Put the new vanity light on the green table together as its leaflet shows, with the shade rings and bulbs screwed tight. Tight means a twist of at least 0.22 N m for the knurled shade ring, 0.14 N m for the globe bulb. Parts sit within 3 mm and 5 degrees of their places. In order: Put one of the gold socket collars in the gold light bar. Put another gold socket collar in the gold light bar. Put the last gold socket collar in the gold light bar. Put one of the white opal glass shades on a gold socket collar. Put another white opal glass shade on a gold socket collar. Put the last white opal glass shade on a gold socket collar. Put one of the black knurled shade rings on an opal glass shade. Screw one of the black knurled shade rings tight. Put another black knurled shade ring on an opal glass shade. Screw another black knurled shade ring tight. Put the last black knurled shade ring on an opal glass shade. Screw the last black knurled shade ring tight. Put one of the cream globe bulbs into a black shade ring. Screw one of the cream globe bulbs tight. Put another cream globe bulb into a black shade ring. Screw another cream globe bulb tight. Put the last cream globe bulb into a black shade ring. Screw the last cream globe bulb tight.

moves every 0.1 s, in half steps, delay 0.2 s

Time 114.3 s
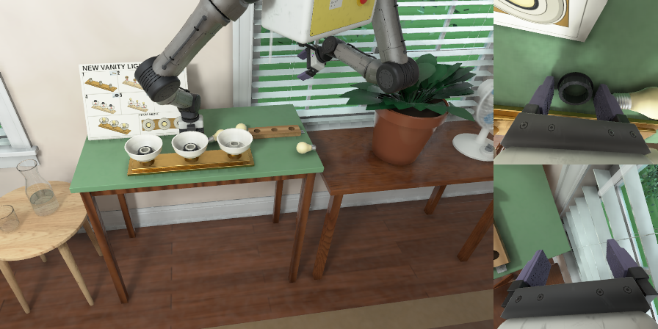C540 R561668618440567544504447585094e625631525 L449722553501600500599499515062e438623492

hold
hold
hold
L500500500500500500490
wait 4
L500478500
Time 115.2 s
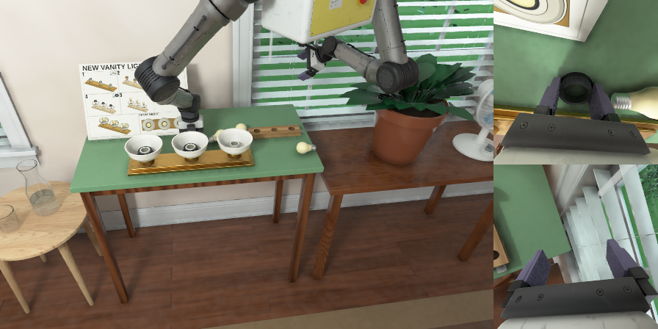C540 R561668618440567544504447585094e625631525 L449722553501600500599500515049e438623492

L500450500
L497414500500498500500
L503392498500494500500
L524384486500474500500e474464450
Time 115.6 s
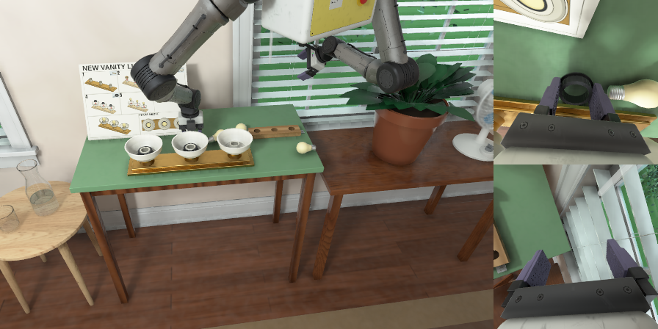C540 R561668618440567544504447585094e625631525 L449712553500600500599500515049e434619488

L549394473500450500500
L578426455499422498500
L597458447499400498500
L610482440499390498500
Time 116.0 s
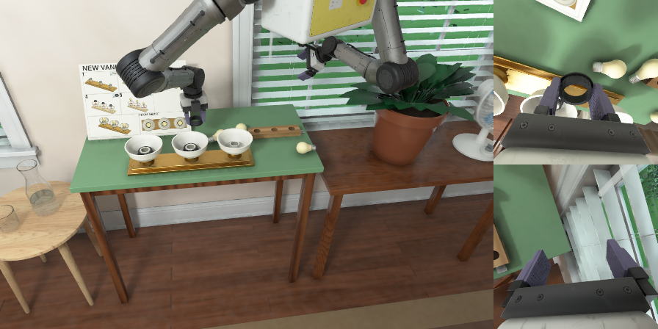C540 R561668618440567544504447585094e625631525 L458691548500600501589500546049e431614477

L611494439499388498500
L608500439500388500500
L603504442500394500500e587544439
L581526455500418500500
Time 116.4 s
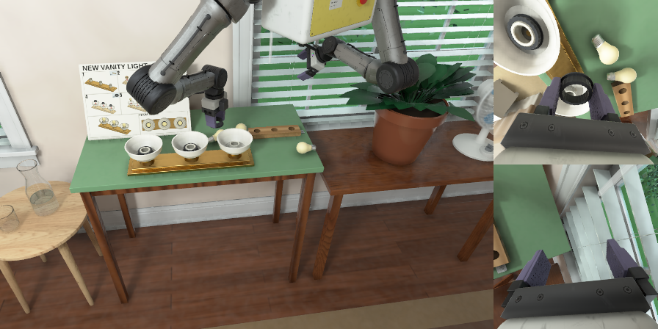C540 R561668618440567544504447585094e625631525 L480689535500600501529499596049e444621465

L554550472499446498500
L524558488500472500500
L507550495
L499530498
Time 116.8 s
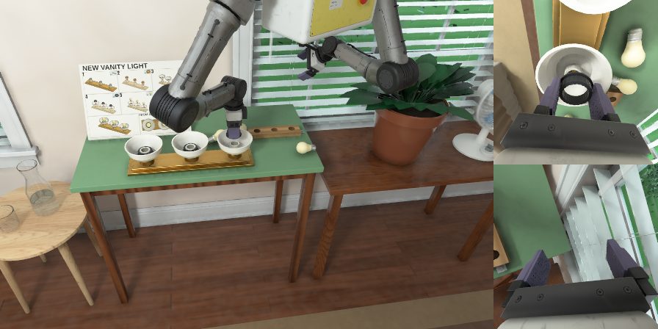C540 R561668618440567544504447585094e625631525 L492697528500600500485500599049e457628458

hold
L500500500
hold
hold
hold
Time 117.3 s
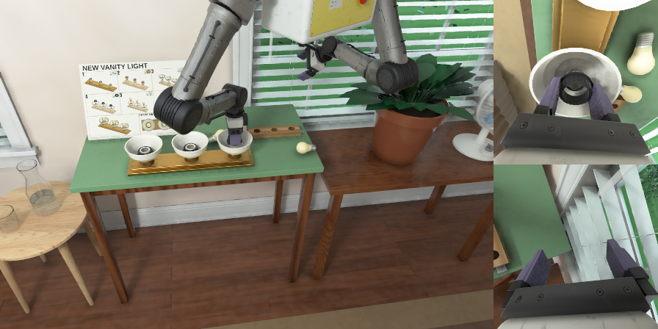C540 R561668618440567544504447585094e625631525 L492701528500600501485499599049e458629458

L500504500
L500508500
L500510500
L500512500
L500514500
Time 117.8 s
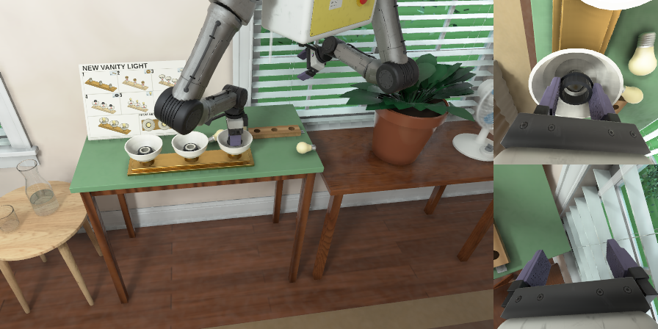C540 R561668618440567544504447585094e625631525 L492702528500600501485499599049e458629459

L501516502
L500514500
L500512500
hold
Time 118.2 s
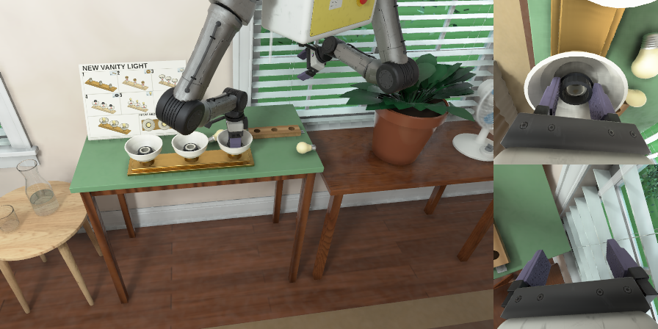C540 R561668618440567544504447585094e625631525 L493705528500600501485499599049e459630459

hold
hold
L501504502500546500500
L501504502500592500500
L501504502500614500500
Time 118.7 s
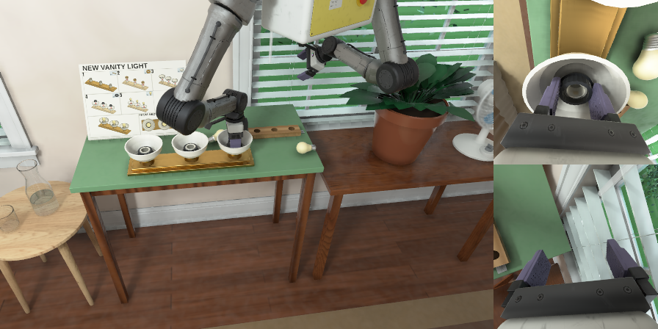C540 R561668618440567544504447585094e625631525 L492706528500600501487499599049e458629460

L501504502500616500500
L501504502500618500500
L501504502500618500500
L501504502500616500500
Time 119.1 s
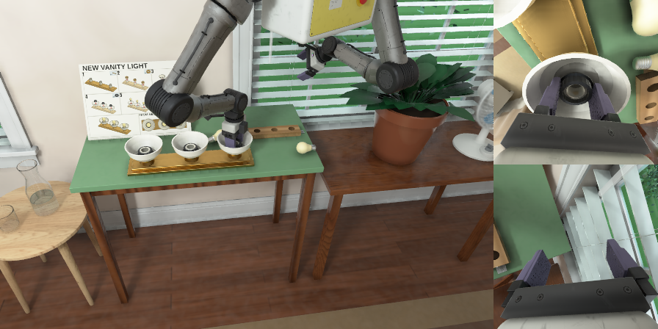C540 R561668618440567544504447585094e625631525 L493706528501600500563500578049e447626469

L501504502500616500500
L501504502500618500500e468484545
L501504502500618500500
L501504502500616500500
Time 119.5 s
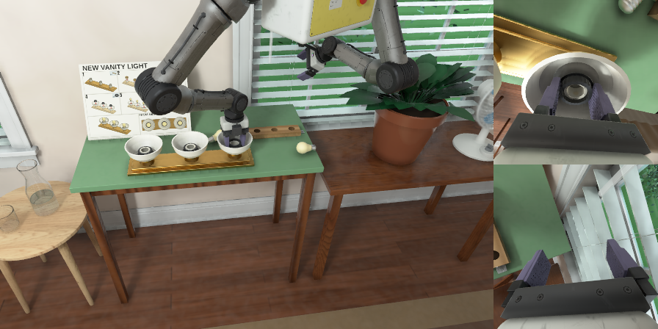C540 R561668618440567544504447585094e625631525 L493706528501600500600500506049e440622479

L501504502499608498510e466476570
L501504502499572498508
L501504502500530500500
Le495498511
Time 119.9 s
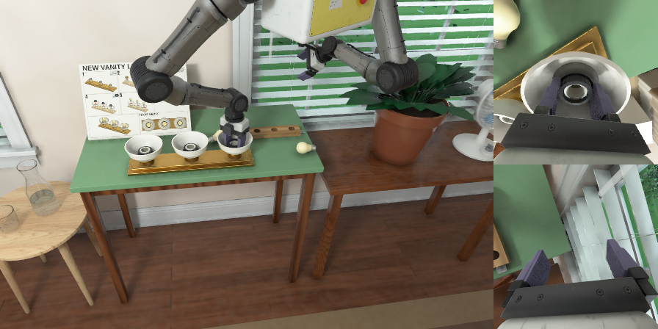C540 R561668618440567544504447585094e625631525 L493706528500600499575499434049e434618490

hold
hold
L499498498500492500500
L499498498500452500500
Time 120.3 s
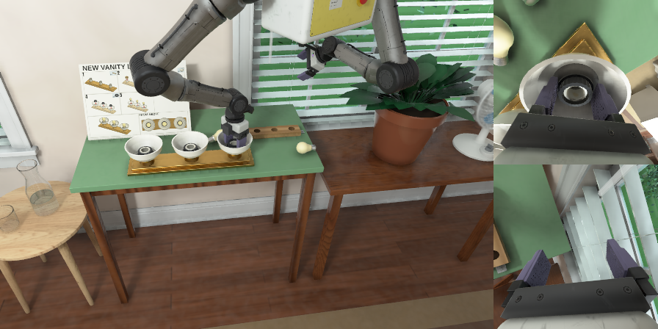C540 R561668618440567544504447585094e625631525 L493706529500600499571499430057e433618492

L500498500500408500500
L502500499500384500500
L500500497501380502500
L499500498501380502500
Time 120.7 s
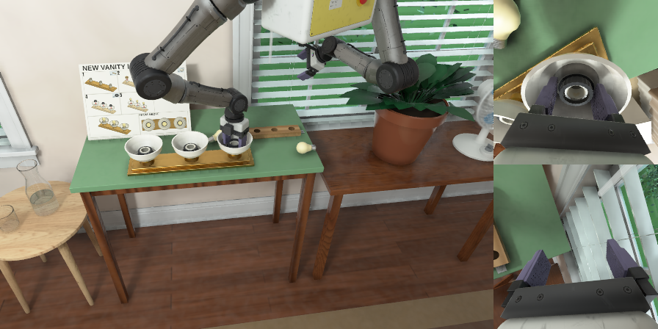C540 R561668618440567544504447585094e625631525 L493706529501600499594499467057e437621484

L500500500500378500500
L500500500500380500500
L500500500500380500500
L500500500498380501500
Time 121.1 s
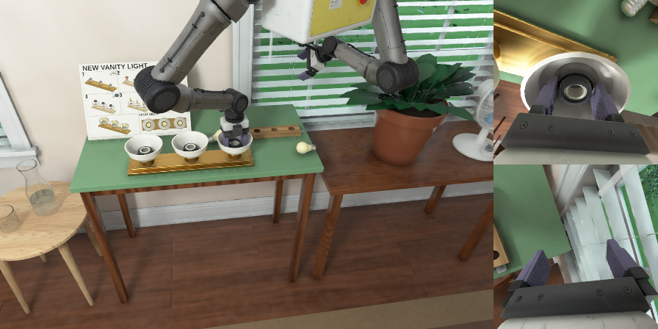C540 R561668618440567544504447585094e625631525 L493706528501600500586499551057e444625473

L500500500498380501500
L501500502501380502500
L500500500501380502500e561518455
L500500500500380500500
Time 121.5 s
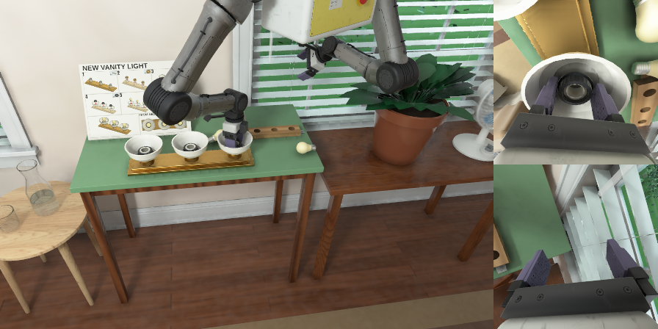C540 R561668618440567544504447585094e625631525 L493706528500600499517500599057e453628464

L502502499500380500500
L500502500500380500500
L500500500498380501500
L500500500498380501500
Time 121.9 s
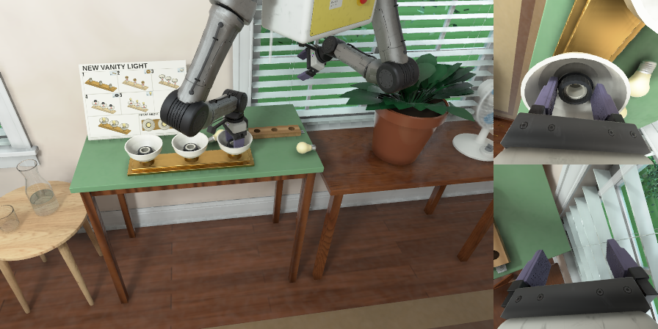C540 R561668618440567544504447585094e625631525 L493706528501600500435500576057e467632456

L501500502500380500500
L501500502500378500500
L500500500500380503500
L500500500500380503500
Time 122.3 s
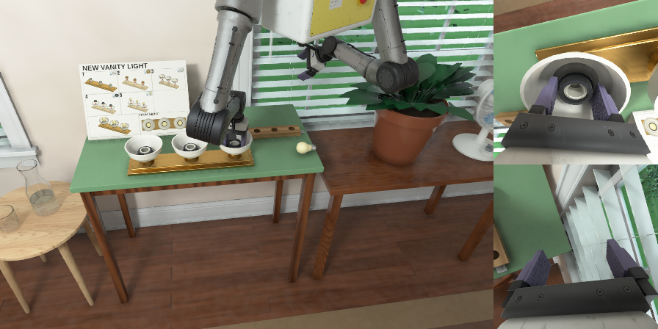C540 R561668618440567544504447585094e625631525 L493706528501600500400501500057e485635451

L500500500500380500500
L501500502500380500500
L501500502500380500500
L501500502498380501500
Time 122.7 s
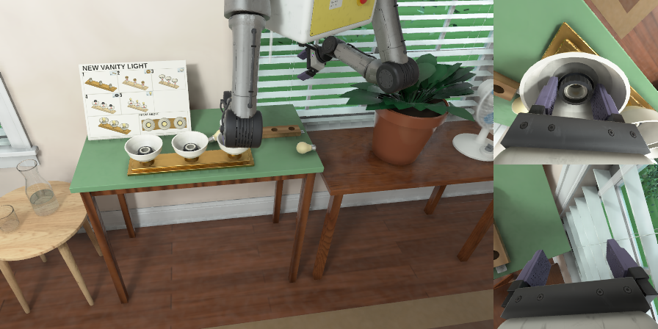C540 R561668618440567544504447585094e625631525 L492706528501600500436501423057e509637452

L501500502498380501500
L501500502500380503500
L501498502500380503500e599488568
L501498502501380502500e554492543
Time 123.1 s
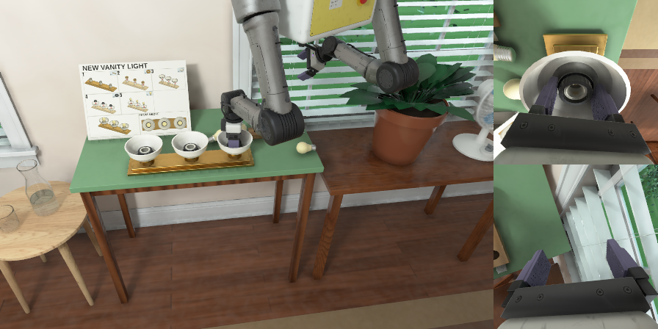C540 R561668618440567544504447585094e625631525 L493706528501600500518499402057e535636463

L498498504501380502500e516498516
L497500502498382501500e501500504
L500500503500388500486e494502499
L501500502500428500500e494502495
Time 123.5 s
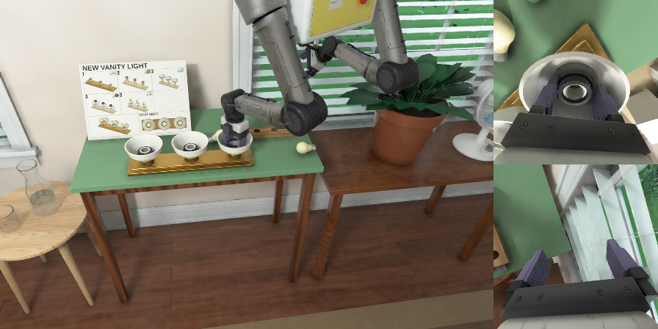C540 R561668618440567544504447585094e625631525 L493706528500600500587500451057e542635468

L500500500500472500500
hold
hold
hold
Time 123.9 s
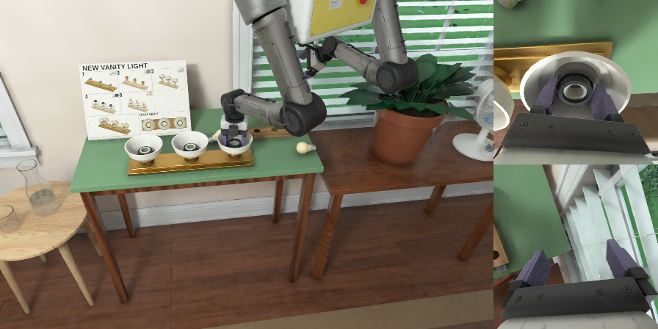C540 R561668618440567544504447585094e625631525 L493706528500600500600500491050e542635468

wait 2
L500500503500548500490
L500500503500596500500e412512437
L500500503502620499500
L500500503502622499500
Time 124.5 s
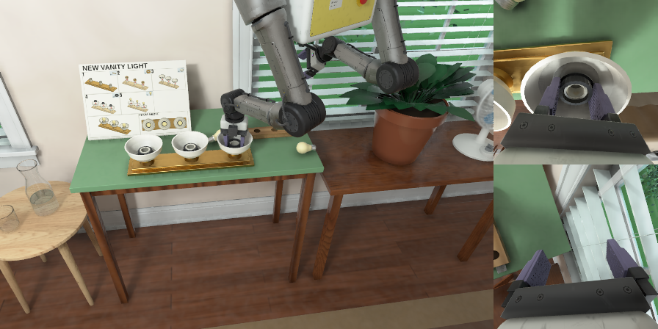C540 R561668618440567544504447585094e625631525 L493706528500600499595499470049e533636462

L500500503502622499500e375504451
L500500503502622499500
L500500503502622499500
L500500503500622500500e377492489
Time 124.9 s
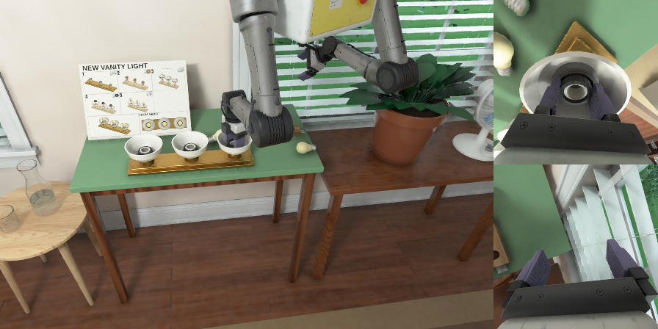C540 R561668618440567544504447585094e625631525 L493706528500600500539499408049e508637452

L501500502500624500500
L501500502502622499500
L501500502502622499500
L501500502502622499500
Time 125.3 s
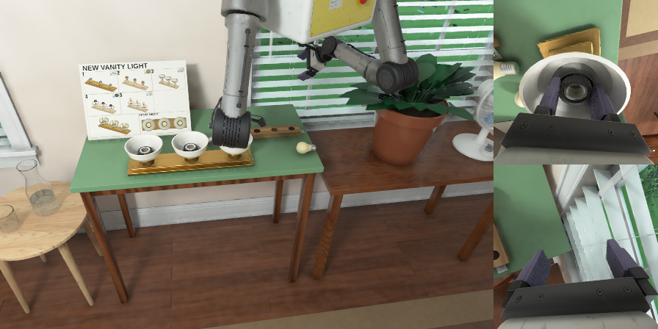C540 R560668618440567544504447585094e625631525 L493706528500600499454500411049e485635451

L501500502502622499500
L501500502502622499500
L501500502502620499500
L501500502502620499500
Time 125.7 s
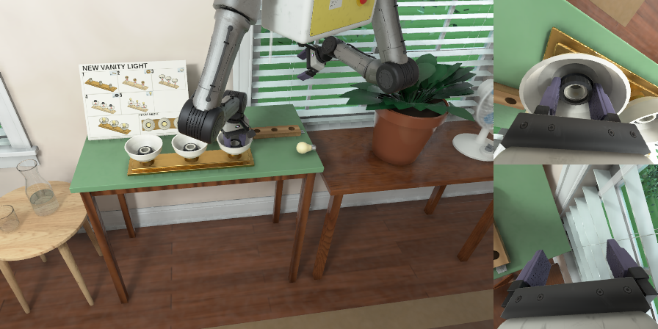C540 R561668618440567544504447585094e625631525 L493706528500600500402500478049e467632456

L501500502500620497500
L501500502499620498500e436480545
L501500502499620498500
L501500502499620498500
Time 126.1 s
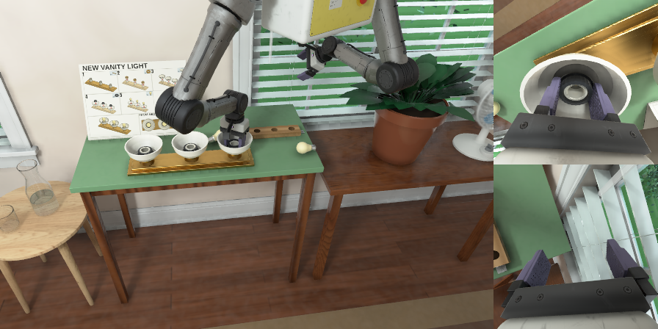C540 R561668618440567544504447585094e625631525 L493706528500600500420500560049e453628464

L501500502499620498500
L501500502499620498500
L501500502499620498500
L501500502500622500500
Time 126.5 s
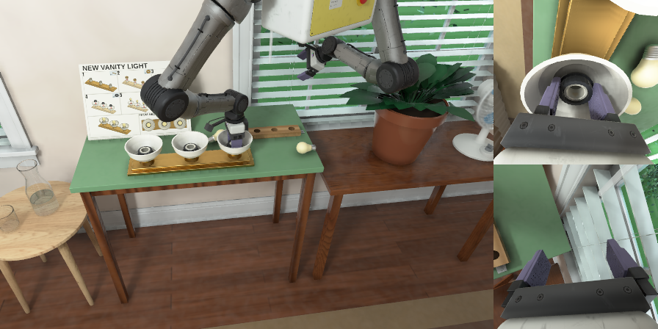C540 R561668618440567544504447585094e625631525 L493707528500600500494500600049e444624473

L501500502500622500500
L501500502500612500510
L501500502500572500509
hold
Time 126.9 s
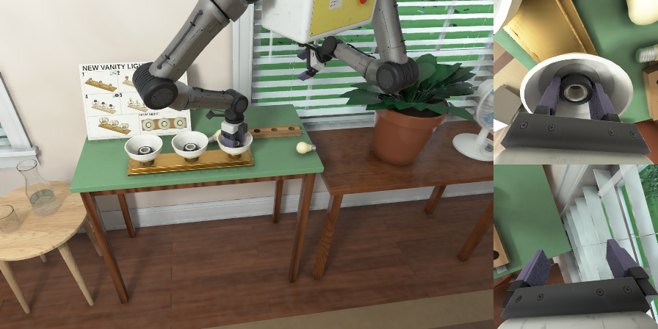C540 R561668618440567544504447585094e625631525 L493707528500600500573500568049e437621484

hold
hold
hold
L499500498500492500500
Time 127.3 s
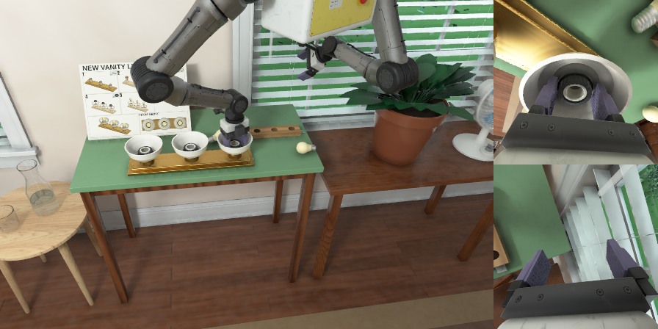C540 R561668618440567544504447585094e625631525 L493707528500600500586500551058e436620485

L500500500500454500500
L500500500500410500500
L502500499500388500500
L500500500500384500500
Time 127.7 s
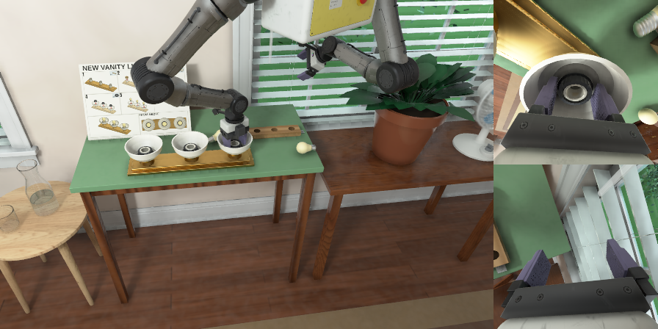C540 R561668618440567544504447585094e625631525 L493707528500600500573500569058e439622481

L500500500500384500500
L500500500500384500500
L500500500500384500500
L500500500500384500500e541516464
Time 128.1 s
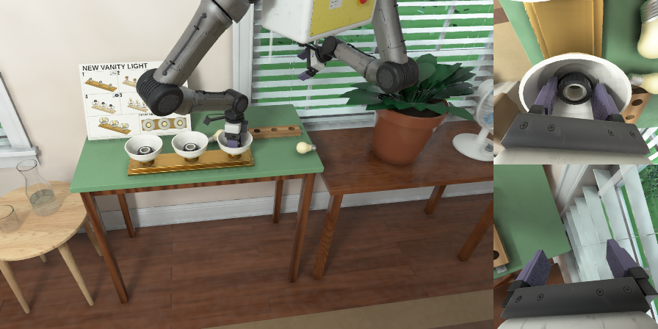C540 R561668618440567544504447585094e625631525 L493707528500600500497500600058e446625471

L500500500500384500500
L500500500498382501500
L500500500498382501500
L500502500500384500500
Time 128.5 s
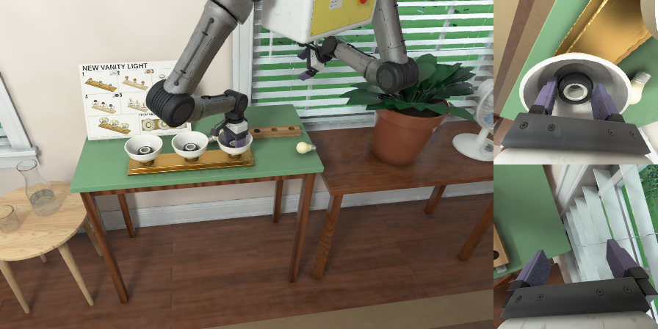C540 R561668618440567544504447585094e625631525 L493707528500600500424500564058e456629463

L500500500500384500500
L500500500500384500500
L502500499500384500500
L502500499500384500500e579516476
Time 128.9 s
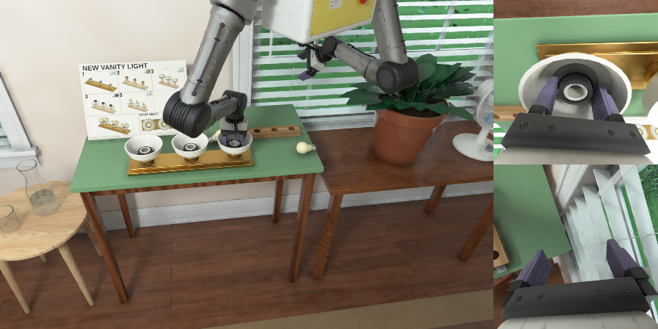C540 R561668618440567544504447585094e625631525 L493707528501600500401501485058e469632455

L500500500500384503500
L500500503500384503500
L501500502500384500500
L502500499500384500500e605510500
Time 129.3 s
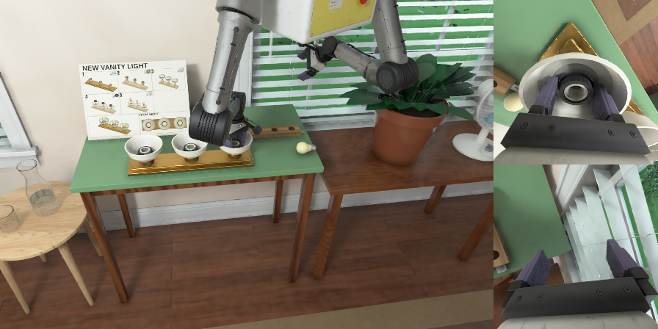C540 R561668618440567544504447585094e625631525 L492707528500600500445500416058e487636451

L500500500498384501500
L500500500498384501500
L501500502501384502500e617500530
L501500502501384502500
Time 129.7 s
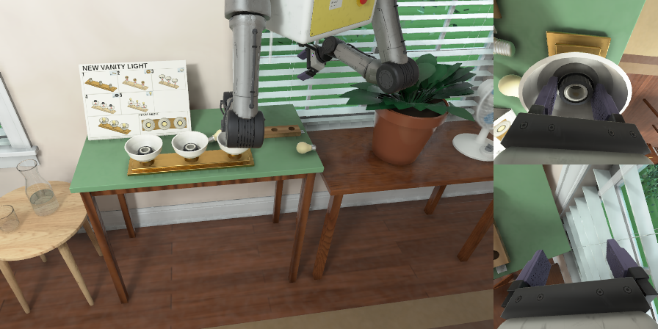C540 R561668618440567544504447585094e625631525 L493707528501600499526499403058e511637452

L500500503500384500500
L501500502500384500500e608492563
L501500502498386501500e594488568
L500500500498394501485e564490553
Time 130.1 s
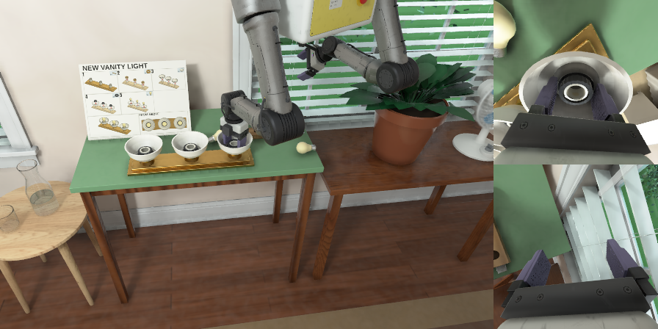C540 R561668618440567544504447585094e625631525 L493707528501600500590499456058e534636462

L500500503500432503500
L498500501500472503500e509498509
hold
hold
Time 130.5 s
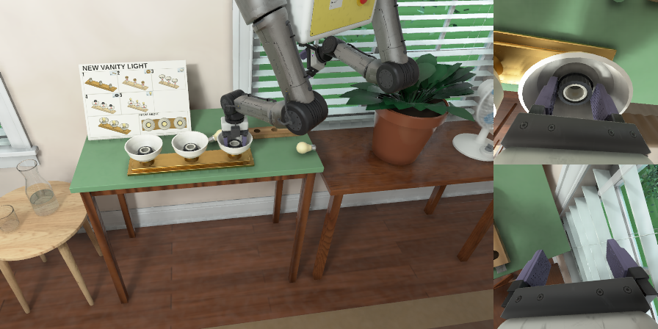C540 R561668618440567544504447585094e625631525 L493707528500600500599500516050e544635470

hold
L500498503500502500491
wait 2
L500498503500548500500
L500498503500596500500e417514434
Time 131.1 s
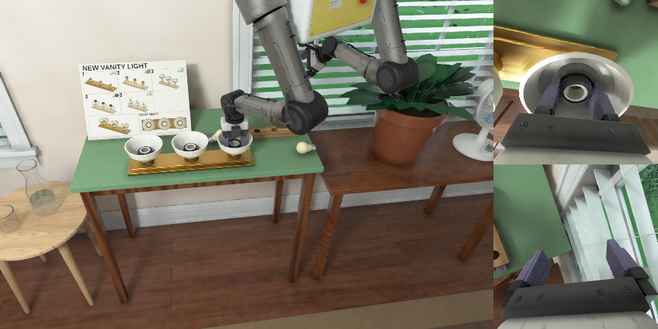C540 R561668618440567544504447585094e625631525 L493707528500600500599500516049e543635469

L500498503502620499500
L500498503502622499500
L500498503502622499500e378504449
L501498504502622499500
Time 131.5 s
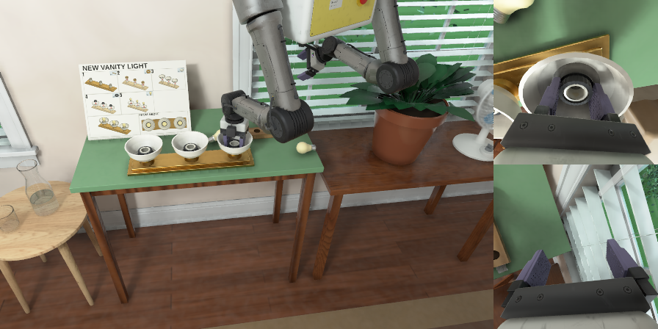C540 R561668618440567544504447585094e625631525 L493707528500600500588500453049e524637457

L502498503500622500500e373496472
L502498503500620500500
L501498502502620499500
L501498502502620499500
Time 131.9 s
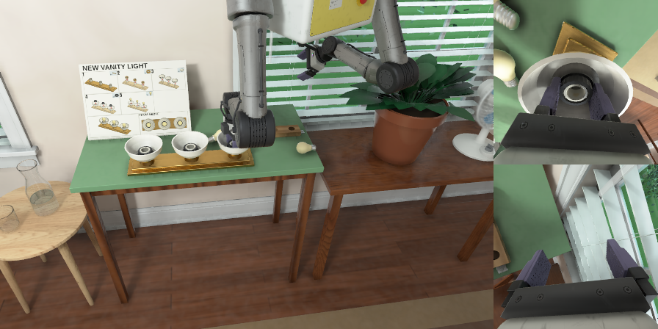C540 R561668618440567544504447585094e625631525 L493707528500600500520500402049e498637451

L501498502500622500500
L501498502500620500500e397486521
L501498502500620500500
L501498502500620500500
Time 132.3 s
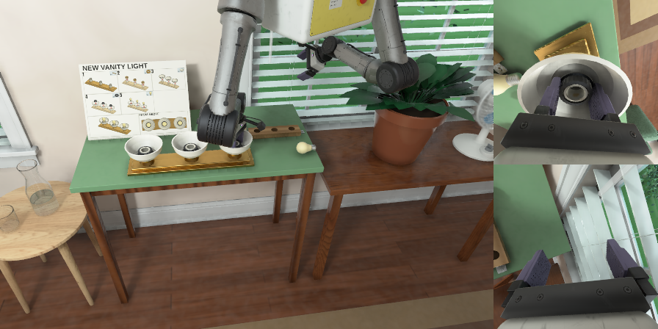C540 R561668618440567544504447585094e625631525 L493707528500600500438500422049e476634453

L501498502500620500500
L501498502500620500500
L501498502499620498500
L501498502500620500500
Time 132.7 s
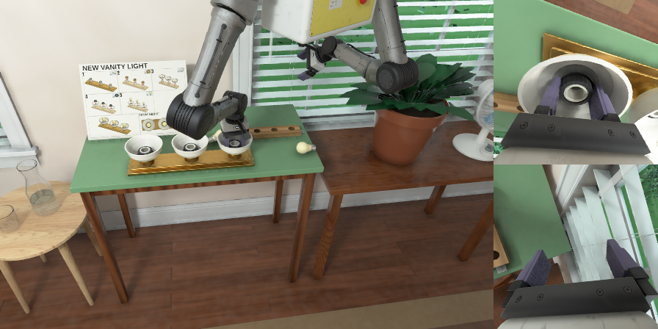C540 R561668618440567544504447585094e625631525 L493707528500600500400500496049e461631460

L501498502500620500500
L501498502500620500500
L501498502502620499500
L501498502499620498500
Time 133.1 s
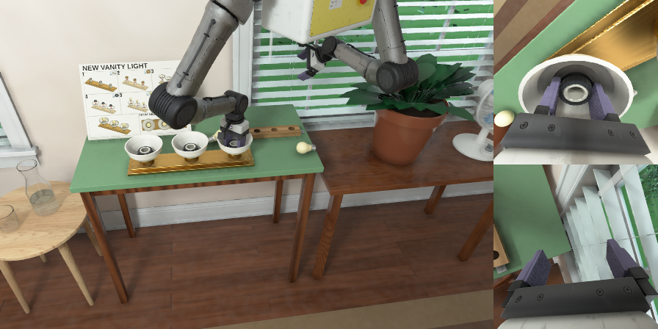C540 R561668618440567544504447585094e625631525 L493707528500600500433500574049e450627468

L501498502500620500500e455480551
L501498502500620500500
L501498502500620500500
L501498502500612500510
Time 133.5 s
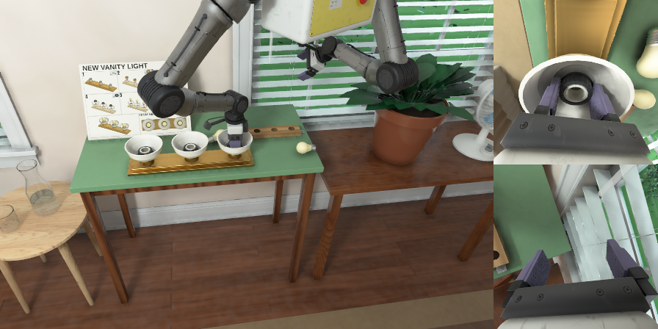C540 R561668618440567544504447585094e625631525 L493707528500600500513500599049e441623478

L501498502500572500509
L501498502500528500500
hold
hold
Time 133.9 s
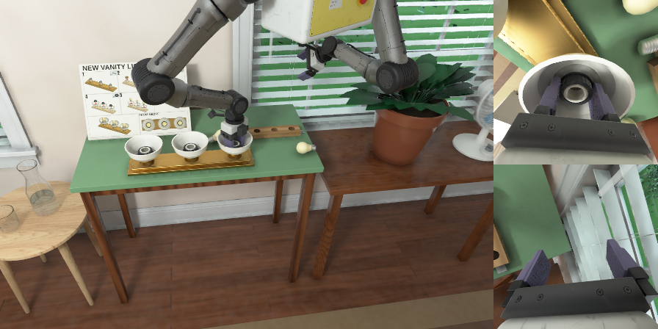C540 R561668618440567544504447585094e625631525 L493707528500600500570500571050e437621485

hold
L499502498500492500500
L499500498500452500500
L500500500500408500500
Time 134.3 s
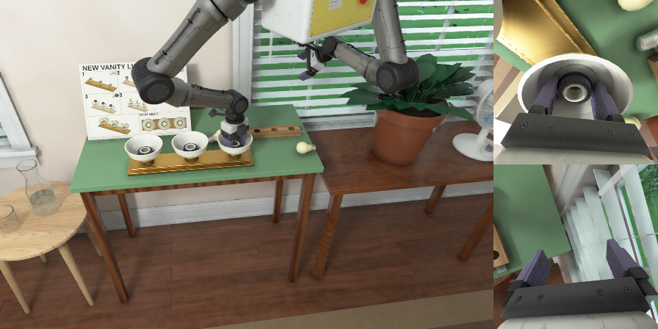C540 R561668618440567544504447585094e625631525 L493707528500600500570500571058e437621484

L500500500500384500500
L500500500500380500500
L500500500500380500500
L500500500500380500500
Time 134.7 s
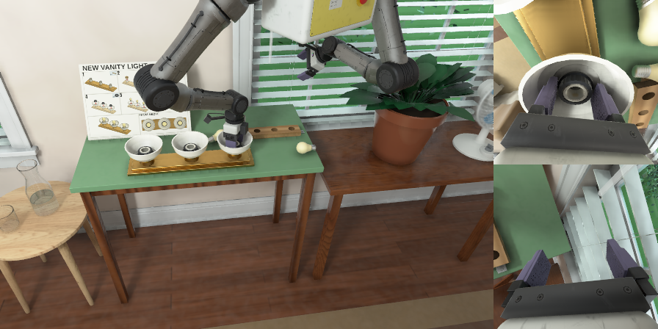C540 R561668618440567544504447585094e625631525 L493707528500600500513500599058e443624475

L500500500500380500500
L500500500500380500500e544516462
L500500500500380500500
L500500500498380501500
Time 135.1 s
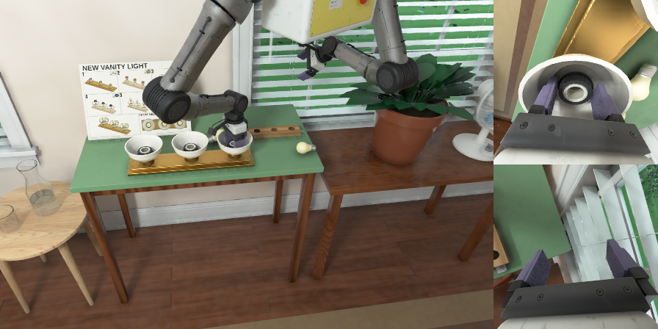C540 R561668618440567544504447585094e625631525 L493707528501600500432500574058e452628465

L500500500498380501500
L501500502500382500500
L500500500501382502500
L500500500501380502500
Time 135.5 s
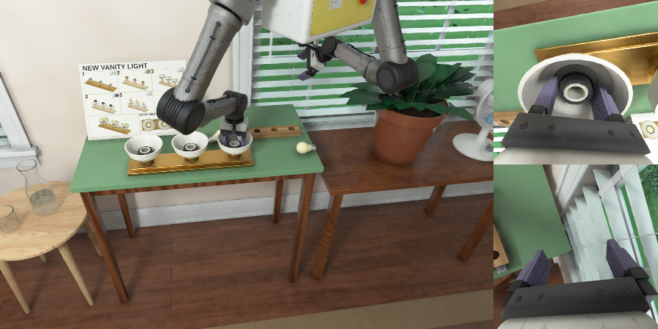C540 R561668618440567544504447585094e625631525 L493707528501600499400501496058e464632458

L502500499500380500500e580516475
L501500502500380500500
L500500500498382501500
L502502499498382501500
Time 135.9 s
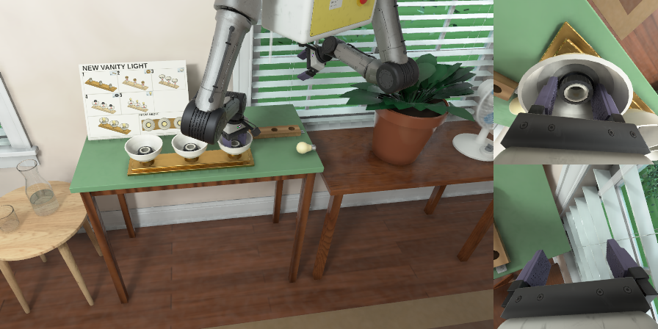C540 R561668618440567544504447585094e625631525 L493707528501600500438500421058e481635452

L500502500500380500500e606510499
L501500502501380502500
L500498500500382503500
L503500500498382501500e618502529
